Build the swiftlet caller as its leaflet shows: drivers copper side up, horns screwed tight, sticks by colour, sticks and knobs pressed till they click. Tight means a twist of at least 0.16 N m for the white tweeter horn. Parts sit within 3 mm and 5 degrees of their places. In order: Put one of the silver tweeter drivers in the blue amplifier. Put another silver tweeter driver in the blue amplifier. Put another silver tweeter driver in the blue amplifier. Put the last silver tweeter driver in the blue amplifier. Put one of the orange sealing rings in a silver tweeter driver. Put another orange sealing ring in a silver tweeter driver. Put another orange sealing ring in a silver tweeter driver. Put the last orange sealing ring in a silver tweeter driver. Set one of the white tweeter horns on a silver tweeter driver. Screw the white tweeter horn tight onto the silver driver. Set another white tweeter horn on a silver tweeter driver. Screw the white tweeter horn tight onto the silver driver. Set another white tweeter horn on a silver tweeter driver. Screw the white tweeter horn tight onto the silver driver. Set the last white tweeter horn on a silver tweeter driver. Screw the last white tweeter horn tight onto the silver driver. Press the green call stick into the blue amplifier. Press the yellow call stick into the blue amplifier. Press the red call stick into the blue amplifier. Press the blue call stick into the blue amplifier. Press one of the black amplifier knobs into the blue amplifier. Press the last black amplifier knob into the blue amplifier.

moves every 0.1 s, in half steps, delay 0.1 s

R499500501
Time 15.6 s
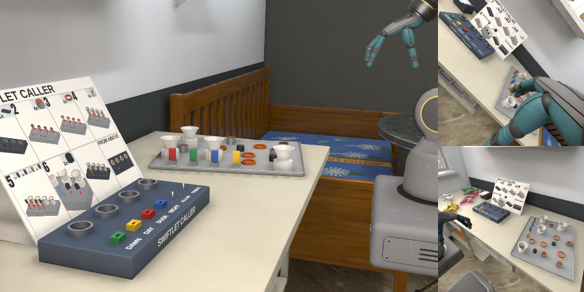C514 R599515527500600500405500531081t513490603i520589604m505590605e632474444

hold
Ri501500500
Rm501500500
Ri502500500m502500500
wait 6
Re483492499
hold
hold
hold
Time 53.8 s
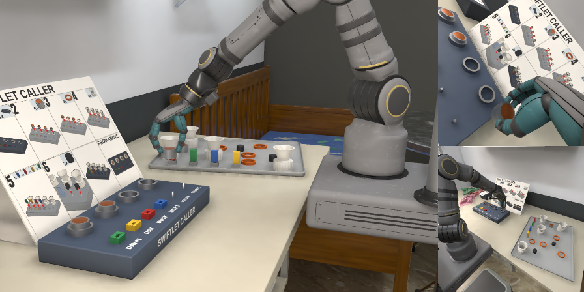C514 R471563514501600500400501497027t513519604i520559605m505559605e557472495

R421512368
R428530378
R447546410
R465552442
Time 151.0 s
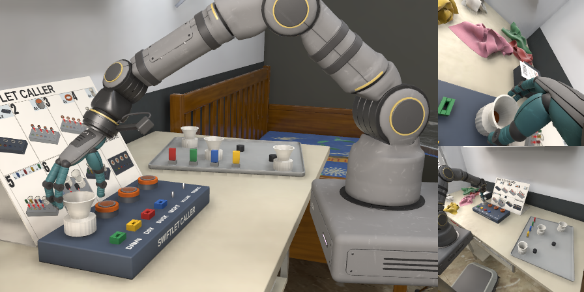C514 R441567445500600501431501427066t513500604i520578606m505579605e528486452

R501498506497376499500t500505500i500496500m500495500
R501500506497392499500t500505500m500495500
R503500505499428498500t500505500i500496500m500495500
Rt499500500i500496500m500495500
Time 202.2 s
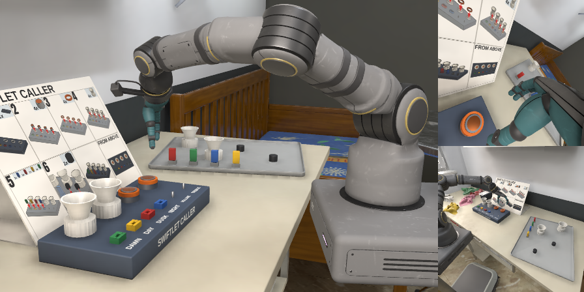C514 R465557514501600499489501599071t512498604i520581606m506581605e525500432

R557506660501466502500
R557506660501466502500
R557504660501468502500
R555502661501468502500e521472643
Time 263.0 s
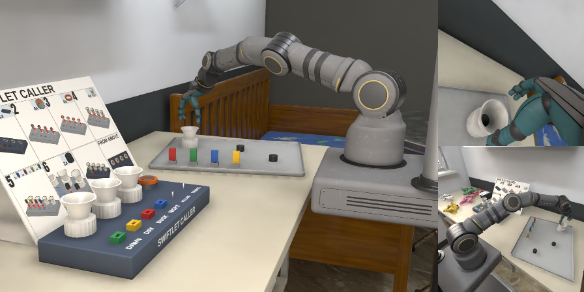C514 R477570640500600500433500574072t512497605i520582605m506581605e540512558

R500534500t500503500i500496500m500497500
R500530500t500505500i500494500m500494500
R500524500i500494500
Rt500504500i500494500m500495500
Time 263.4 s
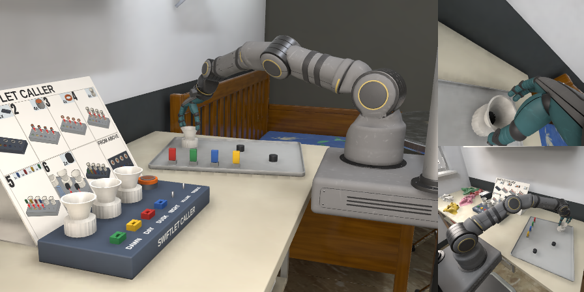C514 R477576639500600500433500574064t513501605i520577605m506577605e540514558

R500504500t500504500i500494500m500495500
Rt500504500i500494500m500495500
Rt500504500i500494500m500495500
Rt500499500i501500500m500495500
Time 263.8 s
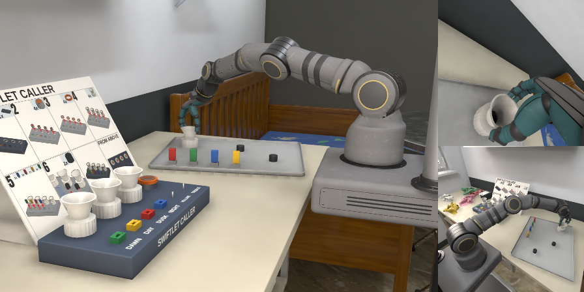C514 R477577639500600500433500574055t513504605i520571605m506572605e540515558

Rt500499500i500501500m500495500
Rt500504500i500498500m499500500
R501494499t501510500i499495500m500499500
R499474490499494501500t501512500
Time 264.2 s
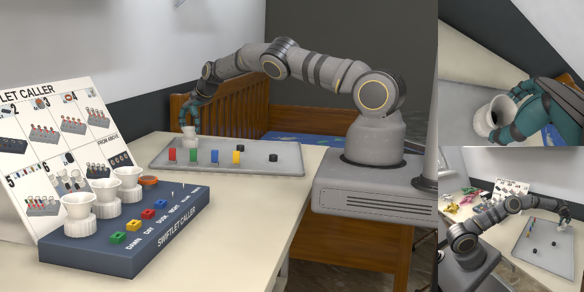C514 R477577639500600500433500574054t513503604i520570605m505570605e540515558

R497448476499486501500t500510500i500495500m500496500
R493432440500466500500i500494500m500495499
R490430402500444500500
R487442369500426500500e527400453
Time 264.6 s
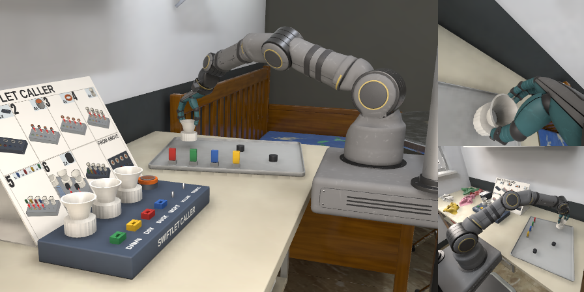C514 R476569634500600500425500567052t512506604i520570605m505569605e541508556

R485456352500416500500
R484468345499412499500
R484476345499410499500
R484478345499410499500
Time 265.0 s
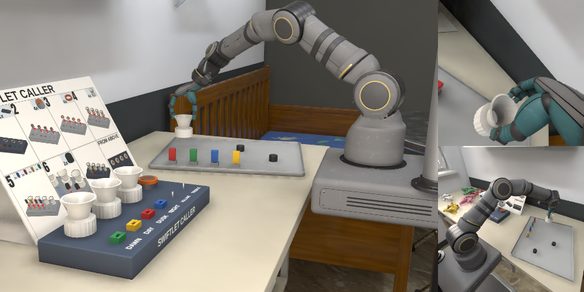C514 R473562610500600500403500526051t512505605i520569605m505569605e545493549

R484480345499410499500
R485482344497410500500
R485482344497410500500
R485482344497410500500
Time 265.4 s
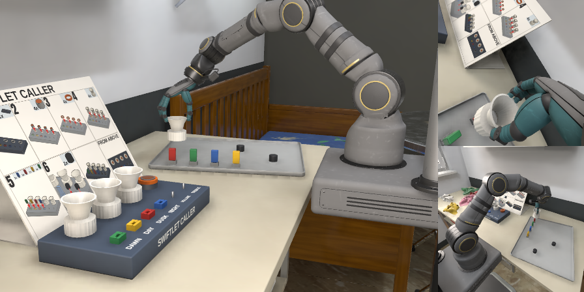C514 R470559584500600500403500475051t512505605i520569605m505569605e549486545

R485482347499410499500e485500473
R485482347499412499500e478508471
R485482347499412499500e471514469
R484482345499412499500
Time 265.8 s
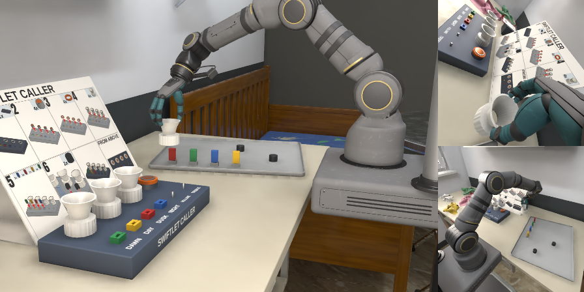C514 R467556558500600500428500430051t512505605i520569605m505569605e548485540

R485482347500410500500
R485486347499410499500
R485490347497412500500
R486502351497416500500
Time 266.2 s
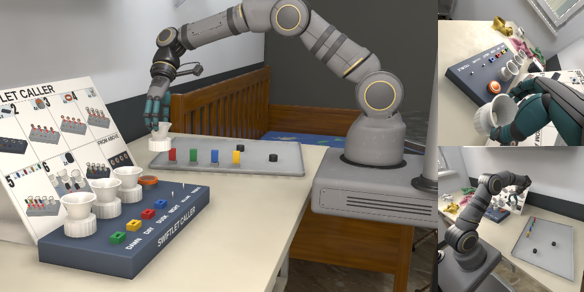C514 R464553533500600501472501404051t512505605i520569605m505569605e542489535

R487516364500422500500
R492534395500440500500
R494546432500458500500
R497538465
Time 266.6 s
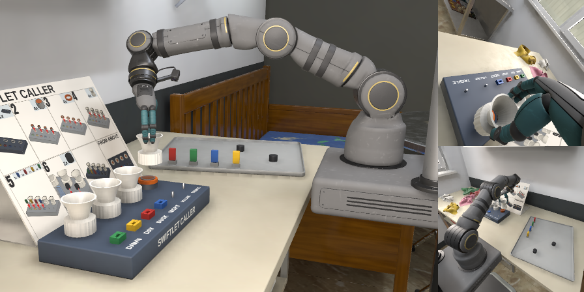C514 R461556511500600501514501401051t512505605i520569605m505569605e533501528

hold
hold
hold
hold
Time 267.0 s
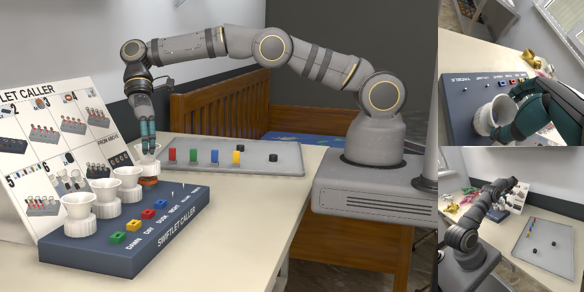C514 R461560508500600500521500402051t512505605i520569605m505569605e530507527

R499504501
R499508501
R499512499
R499512499
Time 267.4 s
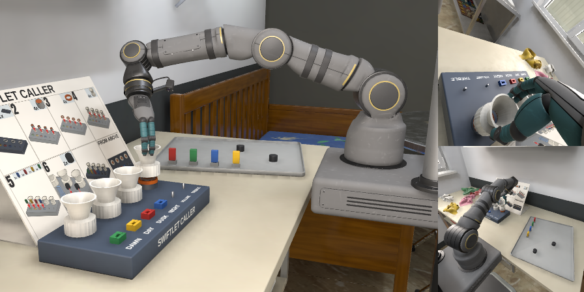C514 R461561508500600500520500402051t512505605i520569605m505569605e530507527

hold
hold
hold
hold
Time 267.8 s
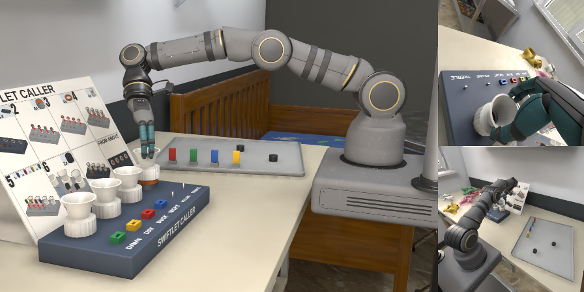C514 R461563508500600500520500402051t512505605i520569605m505569605e530508526

hold
hold
R503498503
hold
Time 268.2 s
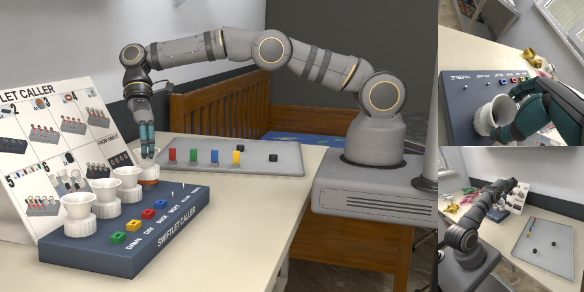C514 R461563508500600500520500402051t512505605i520569605m505569605e530508526

hold
hold
R499502501
R499506501
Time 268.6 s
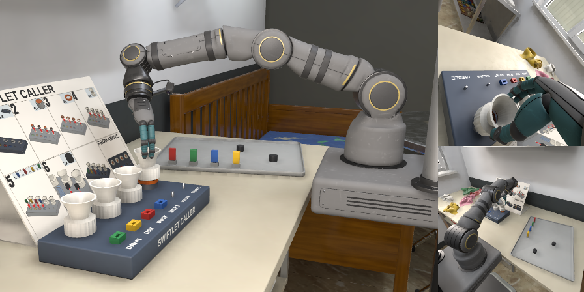C514 R461563508500600500520500402051t512505605i520569605m505569605e530507527

R500510500
R501512501
R501512501
R501512501
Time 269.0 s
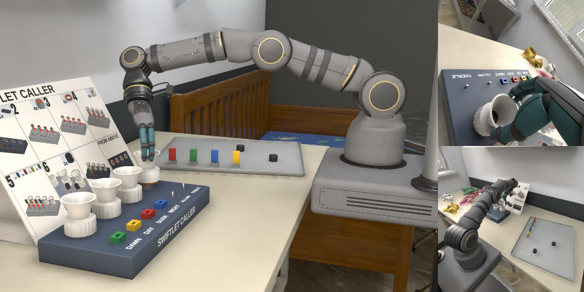C514 R461564508500600500520500402051t512505605i520569605m505569605e530508527

R500510500
R500508500
hold
R500502503
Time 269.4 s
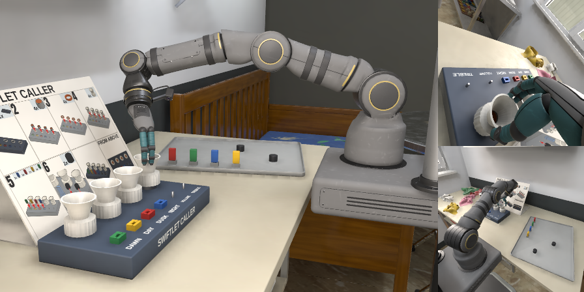C514 R461566508500600500520500402051t512505605i520569605m505569605e529509527

R500500503
hold
hold
R499500501500530500500
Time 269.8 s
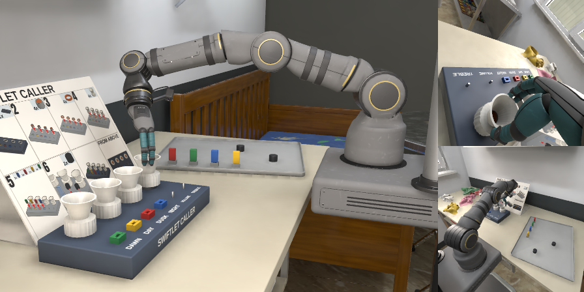C514 R461566508500600500520500402051t512506605i520570605m505569605e529509527

R500500503500562500500e537418498
R500498503500596500500
R501498504500614500500
R501498504499624501500
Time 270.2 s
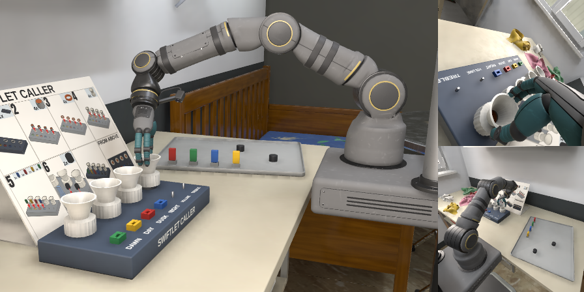C514 R460567508500600501485501401051t513506604i521569605m505569605e534499526

R501498504499626501500
R503500506500626500500t501509500i498495500m500497500
R503500506500626500500
R503502506501624499500e551464420
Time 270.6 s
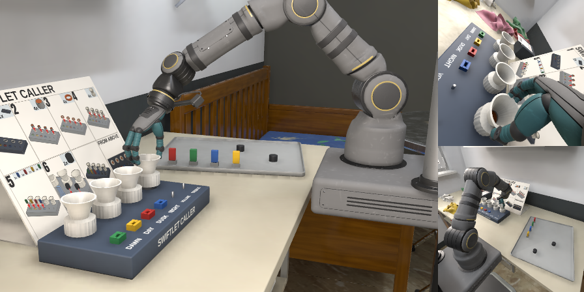C514 R461567508501600500423500436051t512506604i520569605m505569605e546483522

R503502506501624499500
R503504506503620500500
R501500504501618501500
R501496504503618503500e530586310
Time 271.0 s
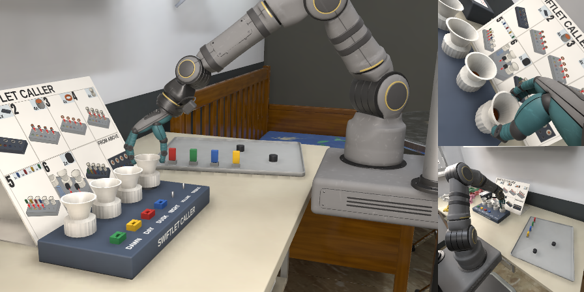C514 R461568509502600499400502502047t513509605i520570606m505568605e553479506

R500490503506622503500t500503500i499493499
R499488499506624503500t500506499i499491499m500496499
R497488497506626503500
R499490499504628502500t500509500
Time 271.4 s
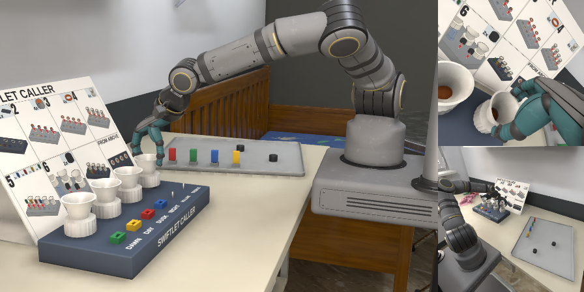C514 R462568509501600498425502566046t513508604i519567605m505565605e556496478

R500490497504628502500t501508500i500495500m500498500
R501490499504622502500t501504500i500498500m500499500
R500492500503610500500t502500500i500501500m500501500
R499490501501574499500t502499500
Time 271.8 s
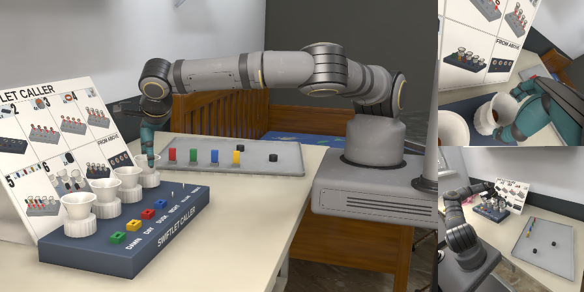C514 R462568508499600499487501599047t510507604i520568606m505566605e548514474

R499490501501534499500t502499500i500501500m500501500
R499492501500482497500t502499500i500502500m500501500
R499494501500440497500t502498500i500503500m500503499e544478459
R500496500499402499500t503493500i500510499m500511499
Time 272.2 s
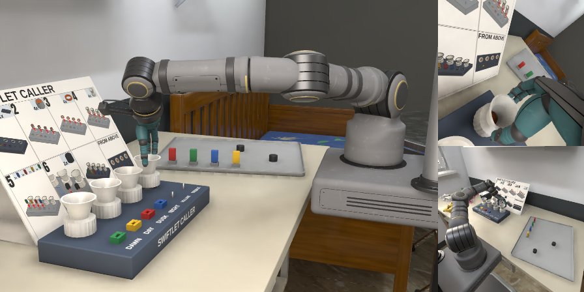C514 R461567508499600500503500600054t511504604i520571606m505569605e541518480

R501498501500380500500t502493500m500512499
R503500503500366500500t501497500i500506500m500510500
R503502503501362501500t500501500i500501500m500502500
R503504503500362500500
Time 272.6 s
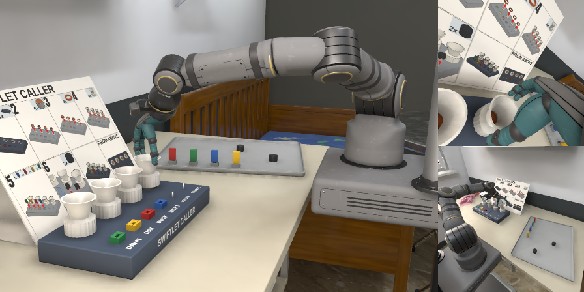C514 R461566508500600499440501580070t513498604i520580605m505581605e553507472

R504506502500364500500
R503502500499368501500
R500494497498374504500
R496484498500376506500e475452675
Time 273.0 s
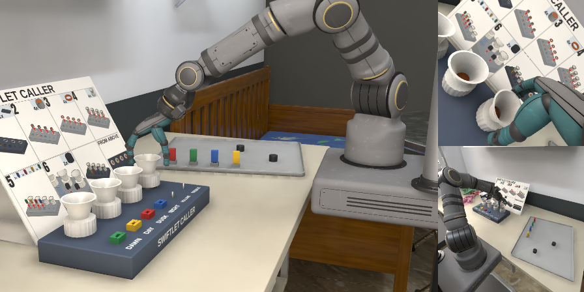C514 R462569508503600500401503515067t513499604i520579605m505580605e555484491

R496480498498372507500e467490640
R494484500496364504500
R494488500494360503500
R496492501496358501500
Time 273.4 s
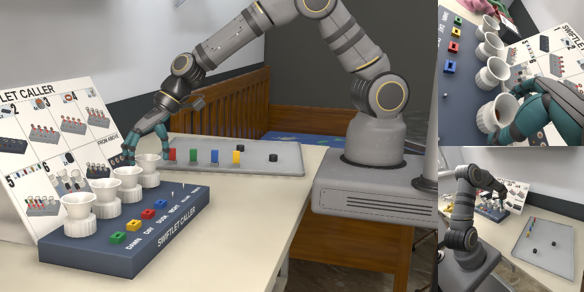C514 R462567508501600502417502445067t513499604i520579605m505580605e550479516

R497494503496358501500
R500496506496362498500t500505500i500495500m500495500
R501498507496374498500t500506500i500494500
R503500506499394499500t500506500i500494500m500494500
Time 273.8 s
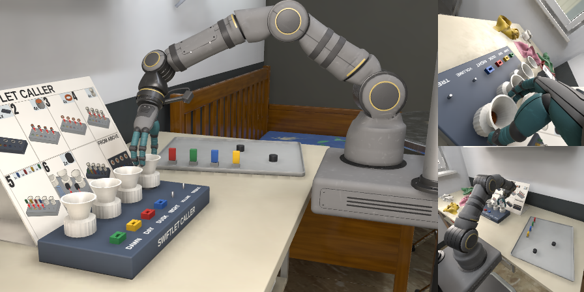C514 R461566507500600501482501402062t513502604i520576605m505577605e538492526

R503500506499432499500t500506500i500494500m500495500
Rt500506500i500494500m500495500
Rt500501500i500499500m500500501
R503498503t500504500i500497500m500498500
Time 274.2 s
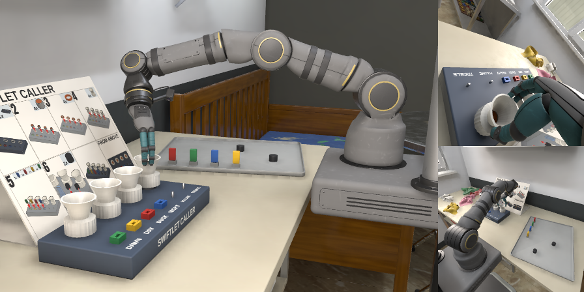C514 R461566508500600500520500402053t513506604i520572605m505573605e530508527

Rt500508500i500495500m500496500
hold
Rt501509500i500493500m500495499
R501498501500524500500t501508500
